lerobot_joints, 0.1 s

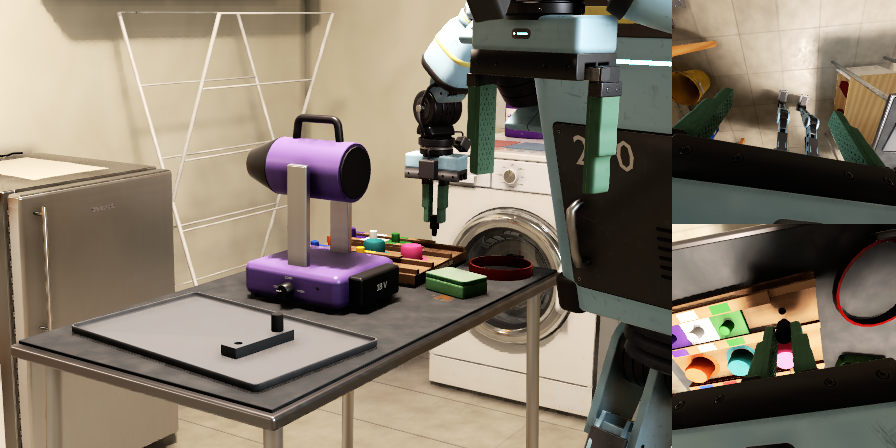R joints 67 140 -132 90 -33 34 64, -198 -678 96, 0 0 -100, -38 93 0, 17. L joints 109 33 -68 83 -90 114 -130, 526 214 360, 0 0 -100, 0 -100 0, 110. Torso joints 484. Base. Camera 1165 781 483, -60 -78 -20, -79 61 0
{"right_j1.pos": 66.9, "right_j2.pos": 139.7, "right_j3.pos": -132.0, "right_j4.pos": 90.1, "right_j5.pos": -33.4, "right_j6.pos": 34.5, "right_j7.pos": 63.6, "right_grip.pos": 15, "left_j1.pos": 109.1, "left_j2.pos": 33.2, "left_j3.pos": -67.8, "left_j4.pos": 82.8, "left_j5.pos": -90.0, "left_j6.pos": 114.3, "left_j7.pos": -129.7, "left_grip.pos": 100, "t1.pos": 484.4, "forward.pos": 0.0, "left.pos": 0.0, "turn_left.pos": 0.0}

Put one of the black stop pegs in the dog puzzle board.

{"right_j1.pos": 67.2, "right_j2.pos": 139.4, "right_j3.pos": -132.1, "right_j4.pos": 89.3, "right_j5.pos": -33.2, "right_j6.pos": 34.7, "right_j7.pos": 63.7, "right_grip.pos": 9, "left_j1.pos": 109.1, "left_j2.pos": 33.2, "left_j3.pos": -67.8, "left_j4.pos": 82.9, "left_j5.pos": -90.0, "left_j6.pos": 114.3, "left_j7.pos": -129.7, "left_grip.pos": 100, "t1.pos": 484.4, "forward.pos": 0.0, "left.pos": 0.1, "turn_left.pos": 0.0}
